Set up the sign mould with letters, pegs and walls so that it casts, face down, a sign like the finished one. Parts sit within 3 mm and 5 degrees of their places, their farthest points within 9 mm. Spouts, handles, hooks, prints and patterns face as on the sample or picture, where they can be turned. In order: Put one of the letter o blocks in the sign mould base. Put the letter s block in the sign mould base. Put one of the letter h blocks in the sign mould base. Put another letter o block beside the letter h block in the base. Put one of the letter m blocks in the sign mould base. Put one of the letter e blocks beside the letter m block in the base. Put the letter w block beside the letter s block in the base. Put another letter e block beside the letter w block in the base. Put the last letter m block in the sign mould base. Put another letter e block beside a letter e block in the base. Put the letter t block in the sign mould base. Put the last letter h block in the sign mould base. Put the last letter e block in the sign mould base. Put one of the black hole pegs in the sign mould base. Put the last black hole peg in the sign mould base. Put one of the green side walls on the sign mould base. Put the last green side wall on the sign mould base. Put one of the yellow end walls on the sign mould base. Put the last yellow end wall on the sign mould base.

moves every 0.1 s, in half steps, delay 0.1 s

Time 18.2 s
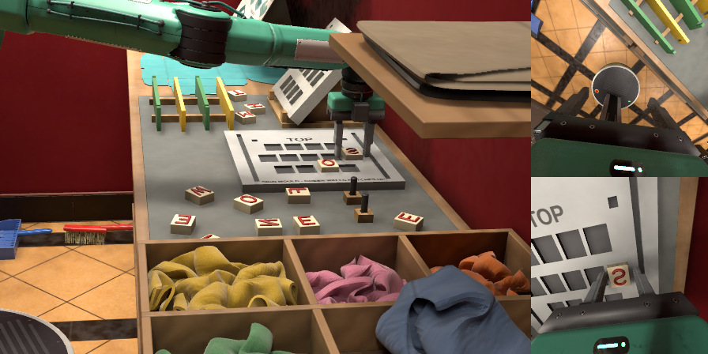C522 R551649673501600501599499516050e474579620 L396591735499600500564500423110e361546820

R440460532500496500500
R412476550500494500500
R398488565500492500500
R397496577500490500500
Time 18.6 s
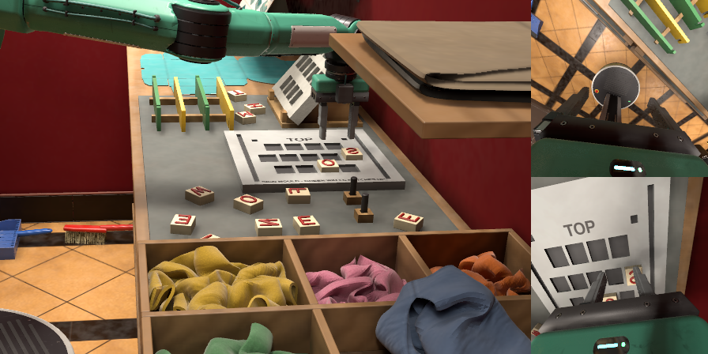C522 R541643680501600501598499518050e474576613 L396591735499600500564500423110e361546820

R405500588500490500500e503500524
R416500599499488502500e504498551
R427498607499488502500
R438498616500488500500
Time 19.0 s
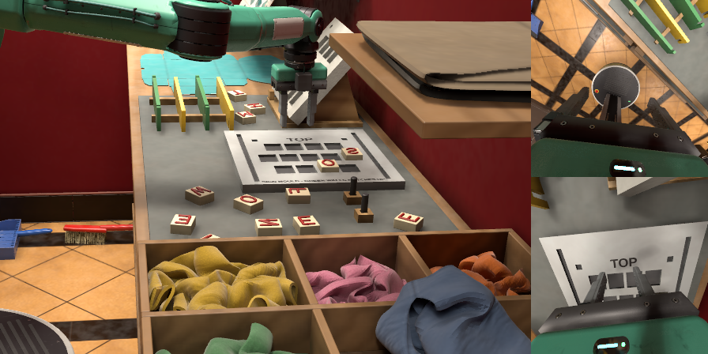C522 R521642698501600500597499526050e474575616 L396591735499600500564500423110e361546820

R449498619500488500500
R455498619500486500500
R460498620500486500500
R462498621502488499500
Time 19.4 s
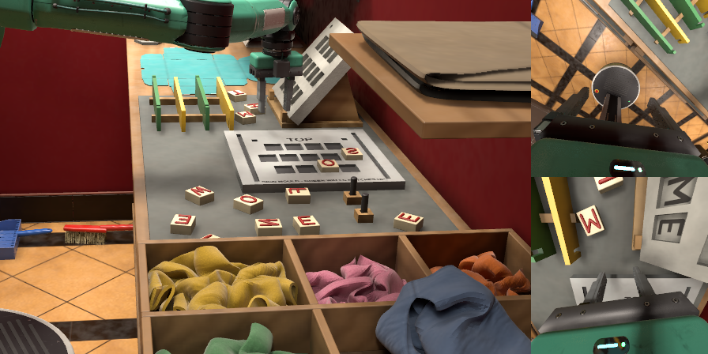C522 R510643723501600500594500535050e474576636 L396591735499600500564500423110e361546820

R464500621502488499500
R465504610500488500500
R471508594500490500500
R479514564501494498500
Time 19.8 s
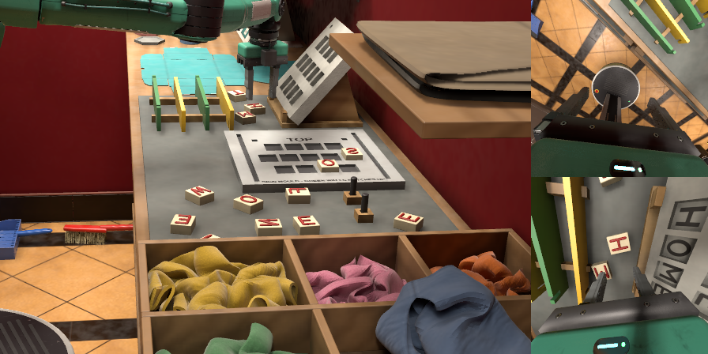C522 R501643751500600499590500544050e466578667 L396591735499600500564500423110e361546820

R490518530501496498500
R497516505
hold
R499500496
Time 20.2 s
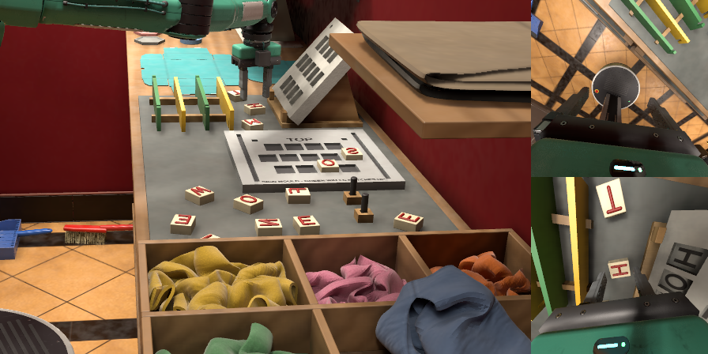C522 R499647758501600500588499547050e463580672 L395591735499600499564500423110e361546820

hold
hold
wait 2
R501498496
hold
